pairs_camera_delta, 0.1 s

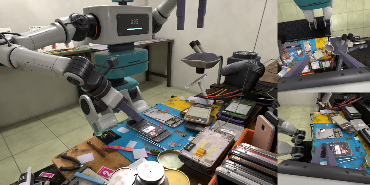R -10 83 657, 57 54 62, 52 34 -78, 19. L 197 -253 714, 3 93 36, 71 -27 65, 128. Camera 341, -3 -93 -36

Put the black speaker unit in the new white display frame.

R: position x=+7 y=-9 z=+7 rotation rx=+0.0 ry=-1.6 rz=-0.6 grip=-3
